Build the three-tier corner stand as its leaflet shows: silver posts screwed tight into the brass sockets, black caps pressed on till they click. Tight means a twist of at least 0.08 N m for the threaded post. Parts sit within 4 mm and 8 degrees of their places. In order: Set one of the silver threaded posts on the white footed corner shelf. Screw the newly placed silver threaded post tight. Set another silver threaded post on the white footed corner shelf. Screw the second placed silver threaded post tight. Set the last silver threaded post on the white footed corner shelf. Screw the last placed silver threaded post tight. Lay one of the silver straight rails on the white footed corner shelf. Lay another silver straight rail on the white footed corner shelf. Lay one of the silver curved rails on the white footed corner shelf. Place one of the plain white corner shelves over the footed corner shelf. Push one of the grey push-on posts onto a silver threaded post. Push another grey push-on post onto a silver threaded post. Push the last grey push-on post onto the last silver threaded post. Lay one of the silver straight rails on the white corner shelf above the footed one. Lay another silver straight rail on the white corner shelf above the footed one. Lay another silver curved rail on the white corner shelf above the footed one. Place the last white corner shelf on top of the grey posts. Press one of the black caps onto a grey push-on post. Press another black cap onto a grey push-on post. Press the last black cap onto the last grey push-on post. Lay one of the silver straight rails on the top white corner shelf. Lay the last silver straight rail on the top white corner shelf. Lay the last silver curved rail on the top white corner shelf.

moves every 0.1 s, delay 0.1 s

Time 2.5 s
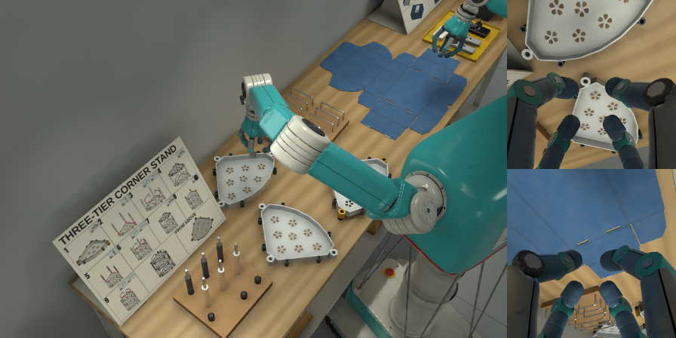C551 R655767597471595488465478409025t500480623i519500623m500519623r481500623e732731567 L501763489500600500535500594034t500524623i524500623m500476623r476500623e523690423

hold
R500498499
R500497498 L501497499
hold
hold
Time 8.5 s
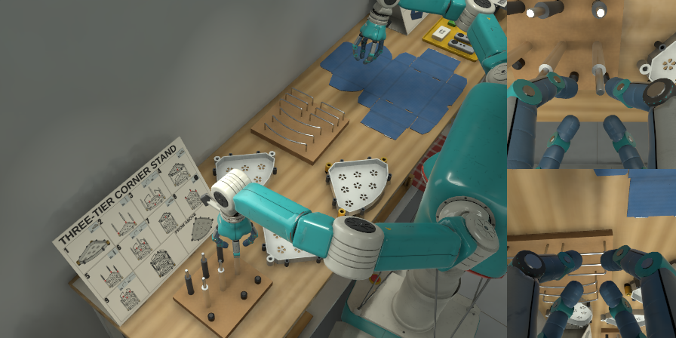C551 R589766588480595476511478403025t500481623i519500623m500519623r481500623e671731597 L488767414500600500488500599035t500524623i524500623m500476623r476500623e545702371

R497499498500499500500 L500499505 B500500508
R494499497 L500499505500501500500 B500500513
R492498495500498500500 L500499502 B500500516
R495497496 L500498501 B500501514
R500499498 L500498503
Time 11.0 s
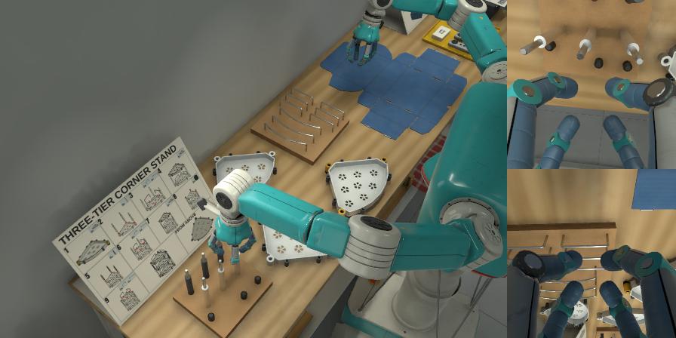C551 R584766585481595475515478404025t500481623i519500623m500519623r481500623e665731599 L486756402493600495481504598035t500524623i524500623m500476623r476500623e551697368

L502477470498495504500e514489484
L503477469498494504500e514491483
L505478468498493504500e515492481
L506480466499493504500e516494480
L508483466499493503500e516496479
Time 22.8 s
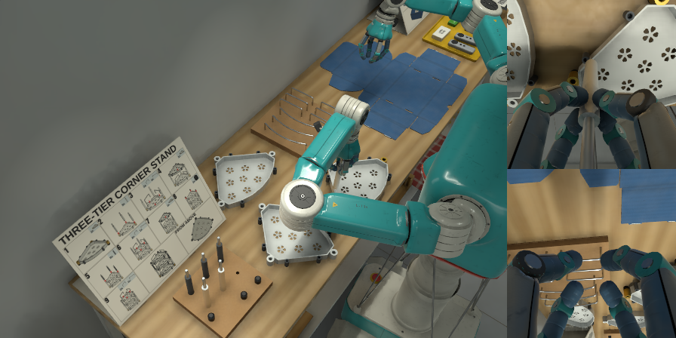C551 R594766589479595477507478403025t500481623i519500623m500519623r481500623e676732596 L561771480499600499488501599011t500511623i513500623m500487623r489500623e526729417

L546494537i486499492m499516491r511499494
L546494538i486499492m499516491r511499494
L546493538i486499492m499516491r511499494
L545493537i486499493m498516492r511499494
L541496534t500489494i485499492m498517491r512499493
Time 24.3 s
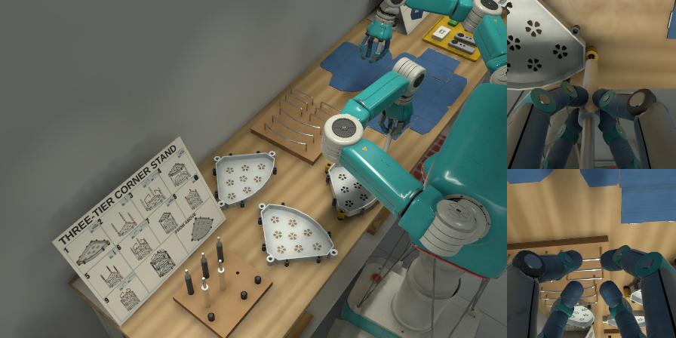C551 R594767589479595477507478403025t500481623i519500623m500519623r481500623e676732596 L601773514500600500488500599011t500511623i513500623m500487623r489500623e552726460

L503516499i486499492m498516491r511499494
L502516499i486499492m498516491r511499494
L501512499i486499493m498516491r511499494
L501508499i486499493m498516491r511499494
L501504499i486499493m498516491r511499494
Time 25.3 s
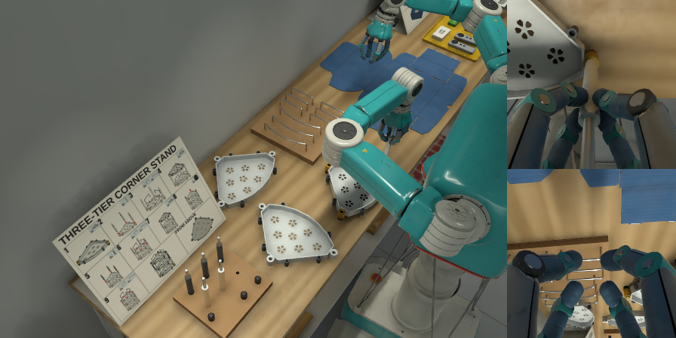C551 R594767589479595477507478403025t500481623i519500623m500519623r481500623e676732596 L602782514499600497488502599010t500511623i513500623m500487623r489500623e553731461

L501500500500540500500t499482489i475499484m498526482r521499487
L501500499500549501500t499482489i475499484m498526482r521499487
L500500499501551501500t499483489i475499484m497527482r521499487
L500500499501552500500t499483489i475499484m497527482r521498487e499504499
L500500500500552500500t499483489i475499484m497527482r521498487
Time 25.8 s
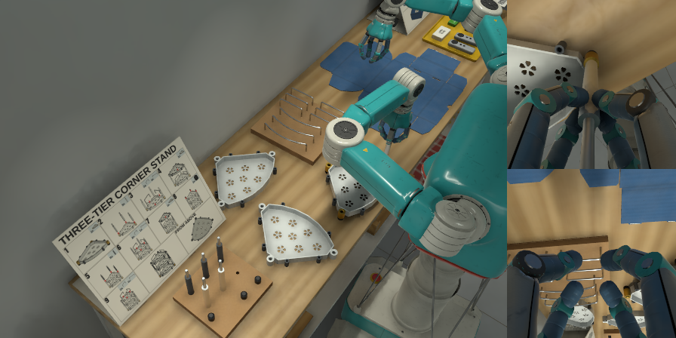C551 R594767589479595477507478403025t500481623i519500623m500519623r481500623e676732596 L603782514498600498545503589010t500510623i512500623m500487623r489500623e554730461

L500500500500552501500t499483489i476498484m497527482r521498487
L500500500501551501500t499483489i476498484m497527482r521498487
L500500500501551500500t499483489i476498484m497527482r521498487
L500500500501551500500t499483489i476498484m497527482r521498487
L500500501501551501500t499483489i476498484m497527482r521498487e497504498
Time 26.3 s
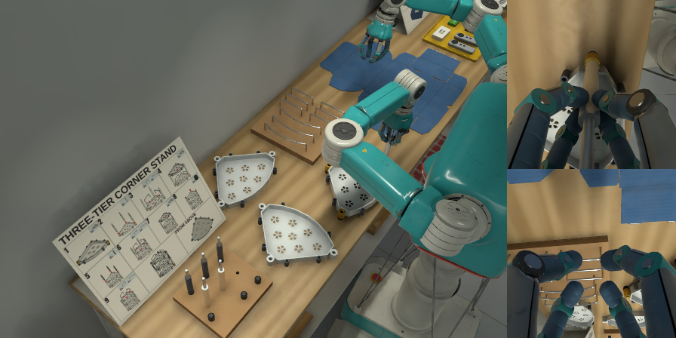C551 R594767589479595477507478403025t500481623i519500623m500519623r481500623e676731596 L602782513497600501600503504010t500510623i512500623m500487623r489500623e553731461

L500500501501552501500t499483489i476498484m497527482r521498487
L500500501500551500500t499483489i476498484m497527481r521498487
L500500501500551500500t499483489i476498484m497527481r521498487
L501500501501551500500t499483489i476498484m497527481r521498487
L501500501501551500500t499483489i476498484m497527481r521498487
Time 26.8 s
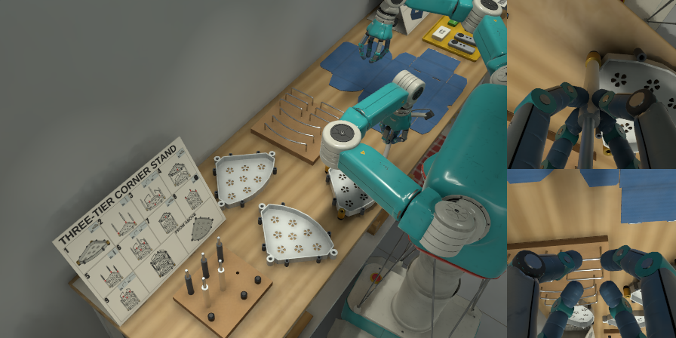C551 R594766589479595477507478403025t500481623i519500623m500519623r481500623e676732596 L602782513499600502561502421010t500510623i512500623m500487623r489500623e552731460

L501500501501551500500t499483489i476498484m497527481r521498487
L501500501501551500500t499483489i476498484m497527481r521498487
L502500501501551500500t499483489i476498484m497527481r521498487
L502500501501548500500t499482489i476498484m497527481r521498487e500505500
L502500501501530500500t499482489i476498484m497527481r521498487
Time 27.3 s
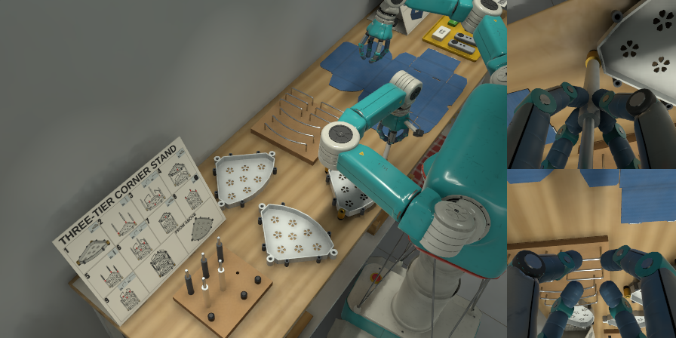C551 R594766589479595477507478403025t500481623i519500623m500519623r481500623e676732596 L602782513502600502470503404010t500510623i512500623m500487622r489500623e551731459

L502500501500511500500t499482489i476498484m497527481r521498487
Lt499482489i476498484m497527481r521498487
Lt499482489i476498484m497527481r521498487
Lt499486492i481499489m498521487r516499491
L502500500499498501500t500495498i493500497m499508497r506500498
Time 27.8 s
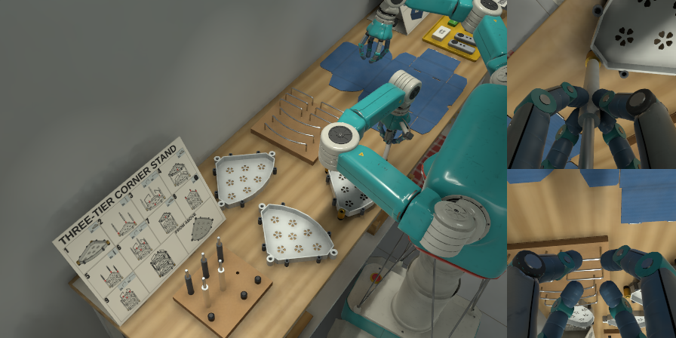C551 R594766589479595477507478403025t500481623i519500623m500519623r481500623e676732596 L602782513502600501446502416010t500510623i512500623m500487622r489500623e551732459

L503500501498496502500t500501500i501500500m500499500r499500500
L502500501499492501500t500502500i502500500m500498500r498500500
L502501500500486500500t500503499i503500499m500497499r497500499
L502500500500471500500t500502499i503500499m500496499r497500499
L501499500499456500500m500498500
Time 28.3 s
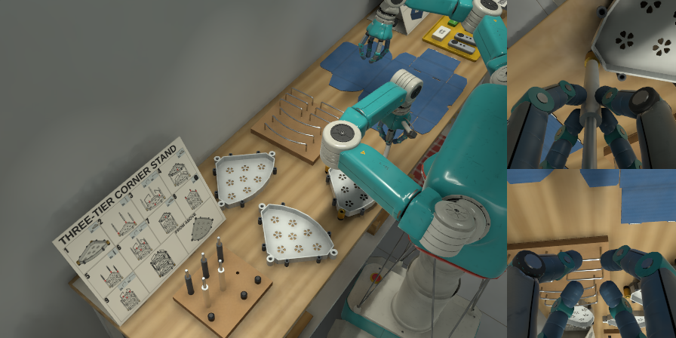C551 R594767589479595477507478403025t500481623i519500623m500519623r481500623e676732596 L602782514500600500457500410015t500514623i515500623m500486623r487500623e552732460

L501498500499449500500i501500500
L501498499500448500500
L501499499500448500500m500501500
L500499500500448500500
L500499500500448499500t500501500m500500501
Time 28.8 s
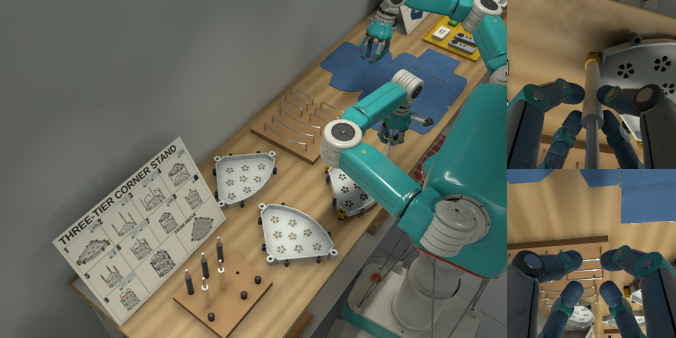C551 R594766589479595477507478403025t500481623i519500623m500519623r481500623e676732596 L602783514500600500545500411018t500515623i517500622m500483623r484500622e552731461

L500499499500448499500t500502501i500500501r499500501
L501499499499448500500
L501498500499448500500
L501498500500447500500e500503500
L500499499500448500500
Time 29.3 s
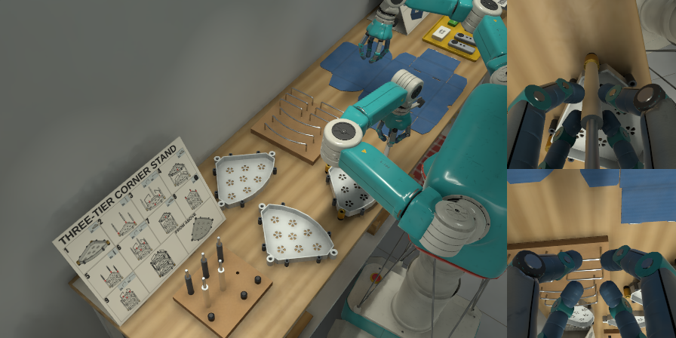C551 R594767589479595477507478403025t500481623i519500623m500519623r481500623e676732596 L602782514500600500599500488020t500517623i517500623m500483623r483500623e552730461

L500499499500448500500
L501499500500448500500
L501499500500448499500m500499500
L501499499499447499500
L500498499499448500500
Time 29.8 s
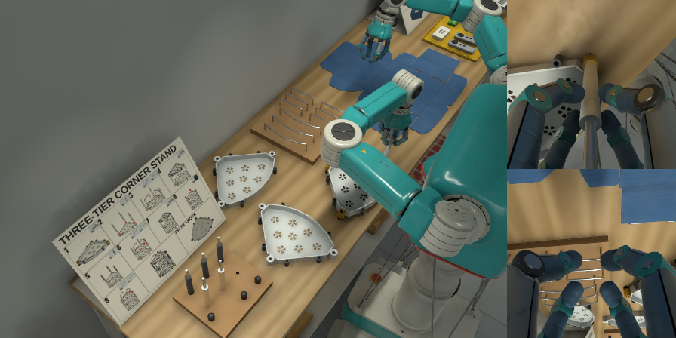C551 R594767589479595477507478403025t500481623i519500623m500519623r481500623e676732596 L602783514500600500565500576020t500517624i517500623m500483624r483500623e552731460

L501498500500448500500
L501499500500448500500
L500499499499448500500
L500499499499448500500
L501499499500448500500
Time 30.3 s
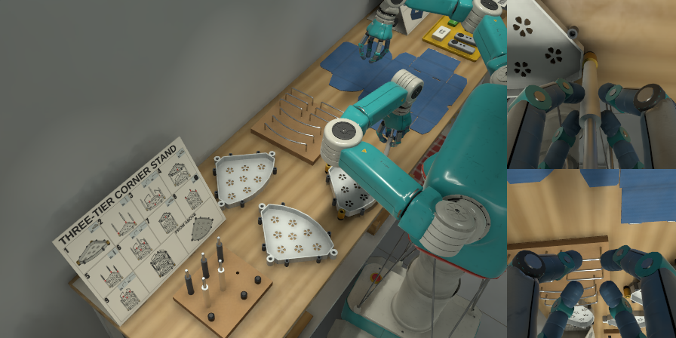C551 R594767589479595477507478403025t500481623i519500623m500519623r481500623e676732596 L602782514500600500472500596021t500517624i517500623m500482624r483500623e552730461

L501499500500448499500
L501499500500448499500
L500499499499447500500
L501498499499448500500
L501498500500448500500
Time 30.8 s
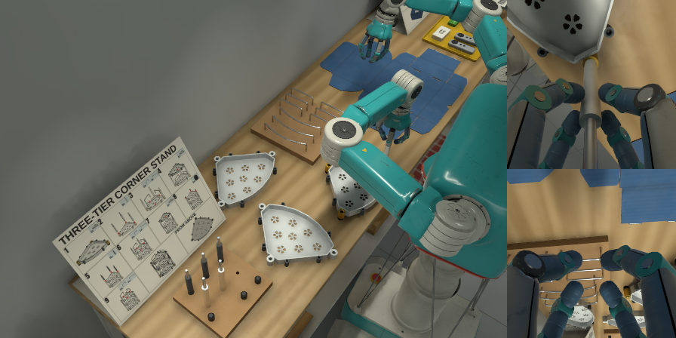C551 R594767589479595477507478403025t500481623i519500623m500519623r481500623e676732596 L602783514500600500405500530021t500517624i517500623m500482624r483500623e552729460

L500499500500452500500
L500499499500470500500
L501499499500489500500
hold
hold
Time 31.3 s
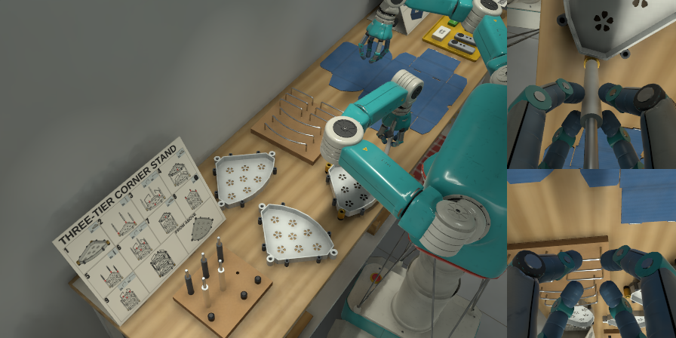C551 R594767589479595477507478403025t500481623i519500623m500519623r481500623e676732596 L602783514500600500407500465021t500517624i517500623m500482624r483500623e552728460

L500498500500501500500t500495500i495500500m500505500r504500500
L500498500500503500500t500494500m500506500r505500500
L501499500500504500500t500494500i494500500r505500500
L501499500500504500500t500499499i499500499m500506499r506500499
L501499500500505500500m500502499r504500500
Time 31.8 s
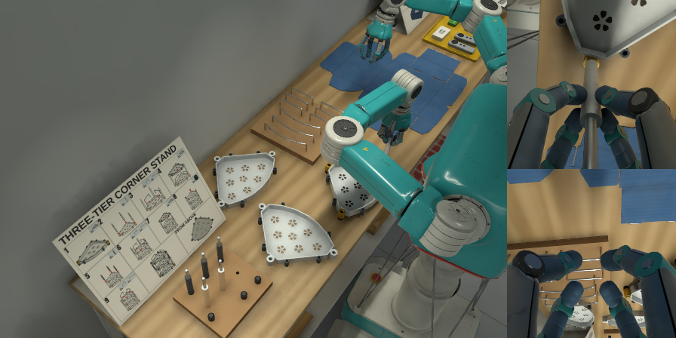C551 R594766589479595477507478403025t500481623i519500623m500519623r481500623e676732596 L602782514500600500405500468014t500513624i514500624m500486624r487500624e552728460

L501499500500510500500t500491495i488500494m500511494r510500495
L501499499500527500500t500484492i479500488m500519488r518500489
L501499499501543500500i479500488
L501499499501551500500r517500489
L501498499501552501500i480500489e500504500
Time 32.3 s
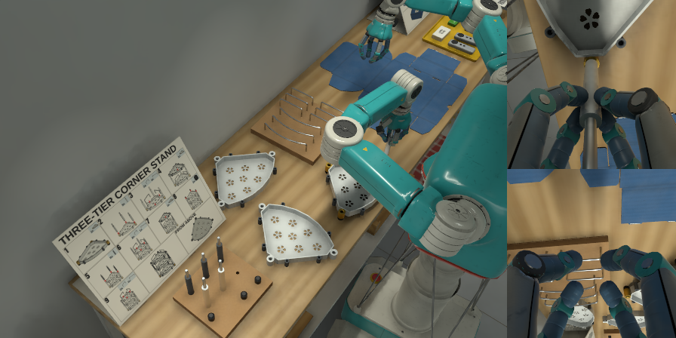C551 R594767589479595477507478403025t500481623i519500623m500519623r481500623e676732596 L602783514500600500400500507010t500512623i513500623m500488623r489500623e552728460

L500498499500552501500t500485492i479500488m500519489r518500489
L500499499500553500500i480500489m500518490r517500490
L500499500501553500500
L500498500501552500500t500484491i478500487m501520488r519500488
L500499500501552501500t500486492i480500488m501518489r517500489
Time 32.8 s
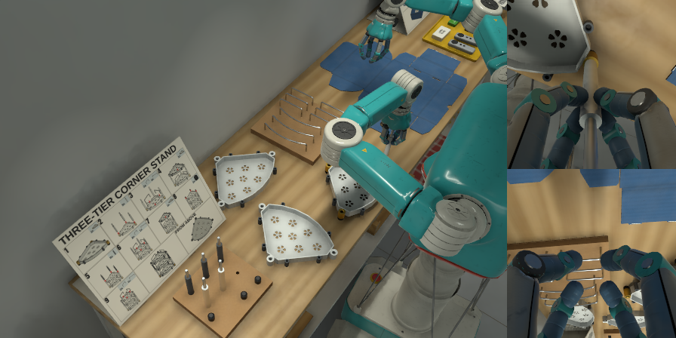C551 R594767589479595477507478403025t500481623i519500623m500519623r481500623e676731596 L602783514500600500451500587010t500512623i513500623m500488623r489500623e552730460

L501499500501552501500m501518489
L501498500501553500500m501518489e500504500
L501499500500553500500m501518489
L501499500500552500500
L501498499501552501500
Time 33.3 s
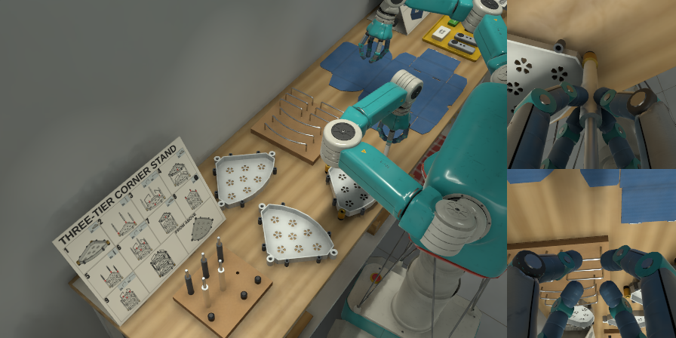C551 R594766589479595477507478403025t500481623i519500623m500519623r481500623e676731596 L602783514500600500546500589010t500512623i513500623m500488623r489500623e552731460

L501498500501553500500t500485491i478501486m501521487r519501487
L501499500500553500500t500486493i480501489m501518490r517501490
L501499500501553500500t500485492i479501488m501519489r518501489e500504500
L501498500501553500500t500484491i477501486m501522487r520501487
L502499500500552500500t500482489i474501483m501524484r523501484
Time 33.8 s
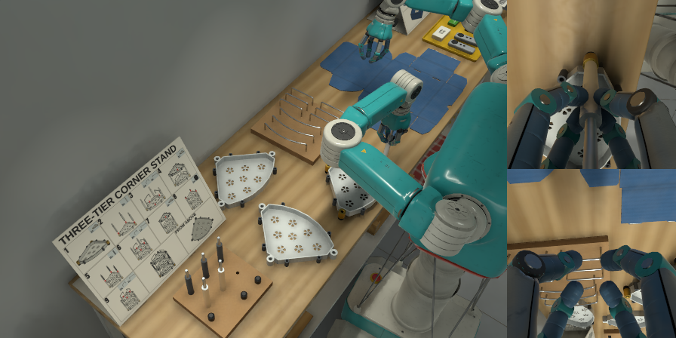C551 R594766589479595477507478403025t500481623i519500623m500519623r481500623e676731596 L602783514500600500600500510010t500512623i513500623m500488623r489500623e552731460

L502499500500552501500t500481488i473501482m501525483r524501483
L502499499501552501500m501525483
L502499499501553500500m501525483r524501483e499504500
L501499500500553500500m502525483
L501498500500553500500i474501483m502525484
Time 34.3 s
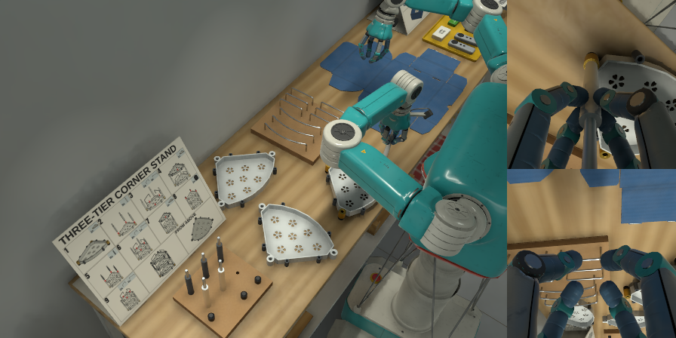C551 R594767589479595477507478403025t500481623i519500623m500519623r481500623e676732596 L602783514500600500563500423010t500512623i513500623m500488623r489500623e552731460

L502498500501553501500i474501483m502525484r523501484
L502499499501552501500t501483490i476501485m502522486r521501486
L501499499500553501500t501481489i474501483m502525484r523501484
L501499500500549500500t501484491i477501486m502521487r520501487
L501499499500531500500t501487493i480501489m502518490r517501490
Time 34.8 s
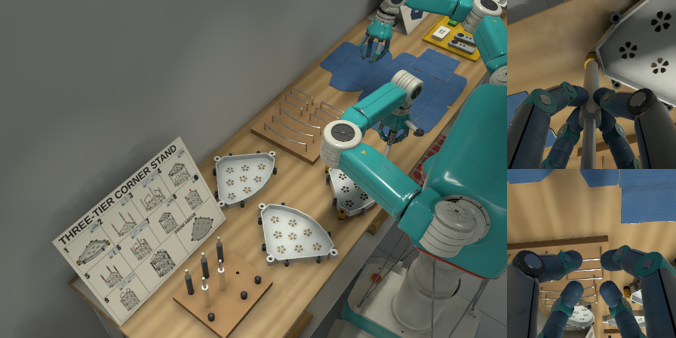C551 R594766589479595477507478403025t500481623i519500623m500519623r481500623e676732596 L602783514500600500470500405010t500512623i513500623m500488623r489500623e552731460

Li480501489m502518490r517501490
Lt501486492i480501488m502518489
Lt501486492i480501488m502518489r517501489
Lt500489495i484501492m502514493r513501493
L501499499500498500500t500496499i494500498m501505498r505500498
L501499499500496500500t500501500i501500500m500499500r499500500
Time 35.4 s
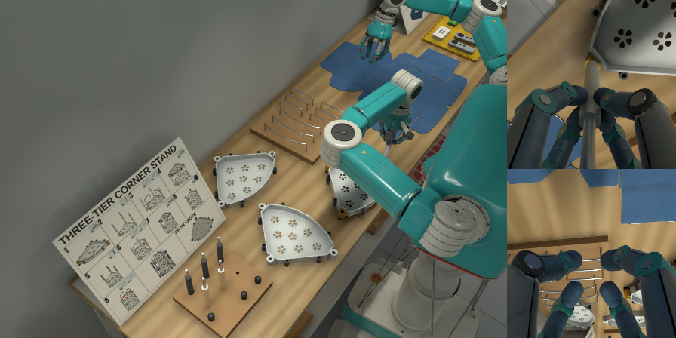C551 R594767589479595477507478403025t500481623i519500623m500519623r481500623e676732596 L602783514500600500445500416010t500512623i513500623m500488623r489500623e552731461

L500499499500492500500t500502500i502500500m500498500r498500500
L500499500500486500500t500503499i503500499m500497499r497500499
L501499500500471500500t500504499i504500499m500496499r497500499
L501499499500456500500i503500500r497500500
L501499499500449500500r498500500e499503499
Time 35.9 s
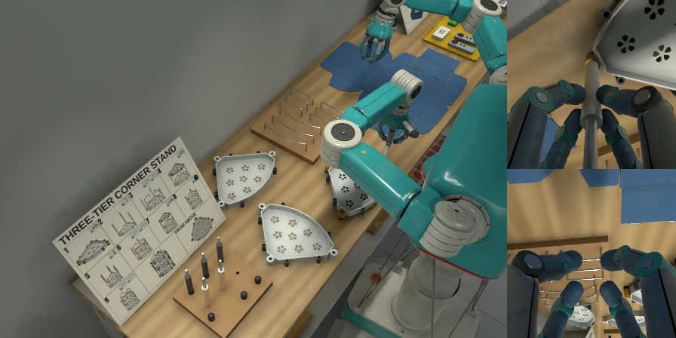C551 R594767589479595477507478403025t500481623i519500623m500519623r481500623e676732596 L602783514500600500462500408016t500515624i515500623m500485623r486500623e552731461

L500499500500448500500
L501499500499448499500
L501498499499448499500
L501498499500447500500
L500499500500448500500
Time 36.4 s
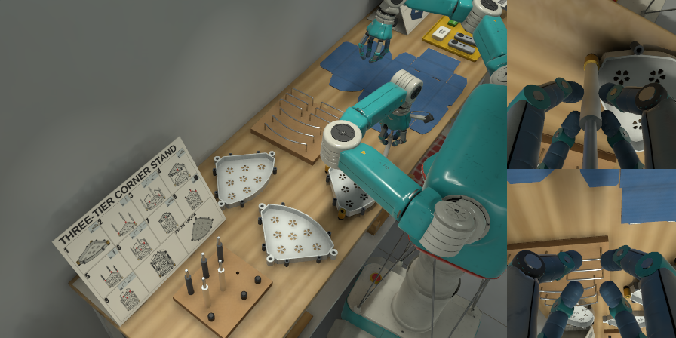C551 R594767589479595477507478403025t500481623i519500623m500519623r481500623e676732596 L602783514501600500561499421022t500517623i518500624m500482623r483500623e552732460

L500499500500448500500
L500499499500448500500
L501498499500447500500
L501498500499447499500
L501499500499448499500
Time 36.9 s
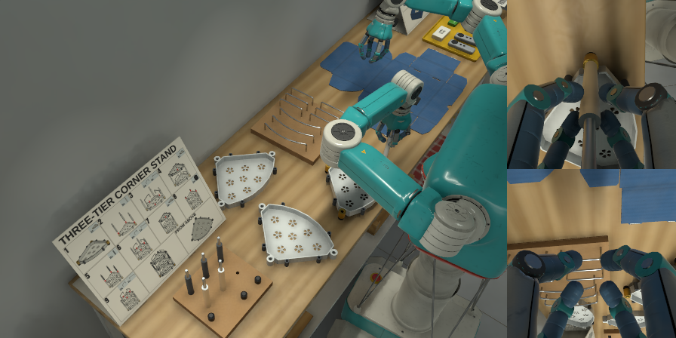C551 R594767589479595477507478403025t500481623i519500623m500519623r481500623e676732596 L602783514500600500600500508022t500517623i518500624m500482623r483500623e552731460

L501499499500448500500
L501499499500448500500
L500499500500448500500
L500499500499448500500e500504500
L501499499499447499500
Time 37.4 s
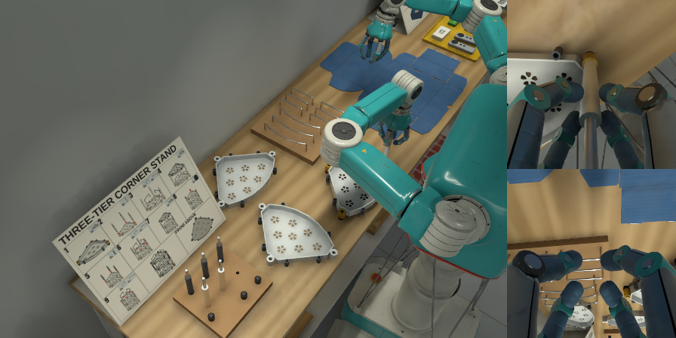C551 R594767589479595477507478403025t500481623i519500623m500519623r481500623e676732596 L602783514500600500549500587022t500517623i518500624m500482623r483500623e552730460

L501499499500448500500
L500498499500448500500
L501498500500448500500
L501499500499447500500
L501499500499448500500
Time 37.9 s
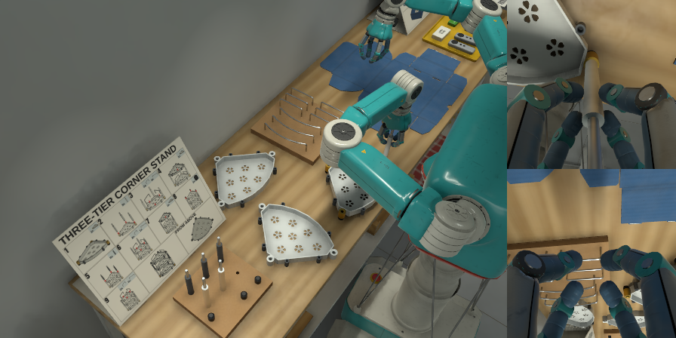C551 R594766589479595477507478403025t500481623i519500623m500519623r481500623e676732596 L602783514500600500454500589022t500517623i518500624m500482623r483500623e552730460

L501499499500448499500
L501499499500448499500
L500499499499448500500
L500498500499447500500
L501498500500451500500
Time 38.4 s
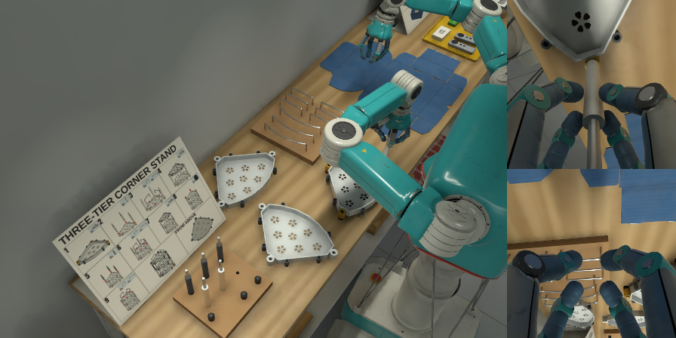C551 R594767589479595477507478403025t500481623i519500623m500519623r481500623e676732596 L602783514500600500401500511022t500517623i518500624m500482623r483500623e552730460

L500499499500470500500
L500499499500489500500
hold
hold
L501499500500502500500t500496500i495500499m500504500r503500500
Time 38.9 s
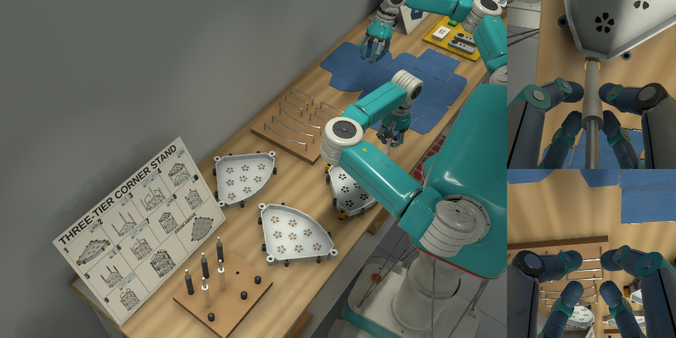C551 R594767589479595477507478403025t500481623i519500623m500519623r481500623e676732596 L602783514500600500407500464022t500517623i518500624m500482623r483500623e552729460

L501499500500503500500t500495500i494500499r504500500
L501499499500503500500t500495500i494500500m500504500r504500500
L501498499500504500500t500495500i495500500m500505500r505500500
L501498499500506500500t500500499i495500500m500505500r500500499
L501499500500510500500t500501500i499500500m500503500
